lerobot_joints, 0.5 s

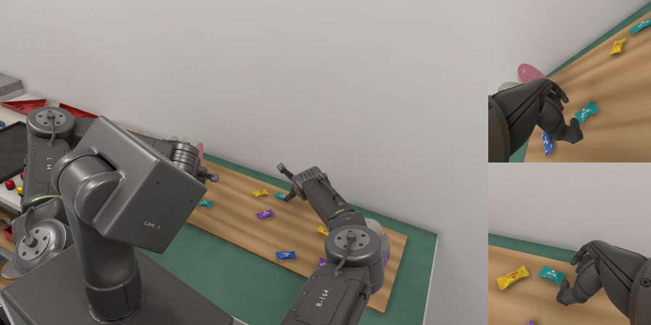R joints 94 3 -108 53 80 -36 76, 694 91 41, 3 50 -87, 100 -6 0, 20, tips 13 17 91, 14 62 91, 5 37 62, -8 34 56, -18 33 50. L joints 119 60 -126 119 59 -73 93, 516 290 51, 1 1 -100, -89 -46 -1, 20, tips 13 -16 91, 14 -62 92, 5 -37 62, -8 -34 55, -18 -32 50. Torso joints 593. Base. Camera -105 -299 734, 68 48 -56, 60 -80 5
{"right_j1.pos": 93.6, "right_j2.pos": 3.0, "right_j3.pos": -107.7, "right_j4.pos": 53.5, "right_j5.pos": 80.3, "right_j6.pos": -35.7, "right_j7.pos": 75.9, "right_grip.pos": 25, "right_thumb_x.pos": 13.4, "right_thumb_y.pos": 16.6, "right_thumb_z.pos": 90.9, "right_index_x.pos": 13.7, "right_index_y.pos": 61.7, "right_index_z.pos": 91.2, "right_middle_x.pos": 5.3, "right_middle_y.pos": 37.0, "right_middle_z.pos": 61.8, "right_ring_x.pos": -8.0, "right_ring_y.pos": 33.8, "right_ring_z.pos": 55.8, "right_little_x.pos": -17.7, "right_little_y.pos": 32.9, "right_little_z.pos": 50.0, "left_j1.pos": 119.3, "left_j2.pos": 60.1, "left_j3.pos": -125.8, "left_j4.pos": 119.3, "left_j5.pos": 58.6, "left_j6.pos": -72.6, "left_j7.pos": 92.5, "left_grip.pos": 25, "left_thumb_x.pos": 13.5, "left_thumb_y.pos": -16.1, "left_thumb_z.pos": 91.0, "left_index_x.pos": 13.6, "left_index_y.pos": -61.7, "left_index_z.pos": 91.8, "left_middle_x.pos": 5.4, "left_middle_y.pos": -36.6, "left_middle_z.pos": 62.0, "left_ring_x.pos": -8.0, "left_ring_y.pos": -33.9, "left_ring_z.pos": 55.1, "left_little_x.pos": -17.7, "left_little_y.pos": -32.5, "left_little_z.pos": 49.9, "t1.pos": 593.3, "forward.pos": 0.0, "left.pos": 0.0, "turn_left.pos": 0.0}

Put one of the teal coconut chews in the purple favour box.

{"right_j1.pos": 88.4, "right_j2.pos": -4.4, "right_j3.pos": -106.9, "right_j4.pos": 42.8, "right_j5.pos": 80.7, "right_j6.pos": -33.9, "right_j7.pos": 72.0, "right_grip.pos": 25, "right_thumb_x.pos": 13.5, "right_thumb_y.pos": 16.7, "right_thumb_z.pos": 90.9, "right_index_x.pos": 13.6, "right_index_y.pos": 61.7, "right_index_z.pos": 91.1, "right_middle_x.pos": 5.3, "right_middle_y.pos": 37.1, "right_middle_z.pos": 61.1, "right_ring_x.pos": -8.1, "right_ring_y.pos": 33.8, "right_ring_z.pos": 55.8, "right_little_x.pos": -17.6, "right_little_y.pos": 32.9, "right_little_z.pos": 50.1, "left_j1.pos": 114.2, "left_j2.pos": 57.2, "left_j3.pos": -128.3, "left_j4.pos": 117.9, "left_j5.pos": 53.1, "left_j6.pos": -69.1, "left_j7.pos": 99.0, "left_grip.pos": 26, "left_thumb_x.pos": 13.5, "left_thumb_y.pos": -16.1, "left_thumb_z.pos": 91.0, "left_index_x.pos": 13.5, "left_index_y.pos": -61.7, "left_index_z.pos": 91.8, "left_middle_x.pos": 5.4, "left_middle_y.pos": -36.6, "left_middle_z.pos": 61.8, "left_ring_x.pos": -8.0, "left_ring_y.pos": -33.9, "left_ring_z.pos": 55.1, "left_little_x.pos": -17.5, "left_little_y.pos": -32.5, "left_little_z.pos": 50.0, "t1.pos": 593.0, "forward.pos": -0.2, "left.pos": 0.0, "turn_left.pos": 0.0}
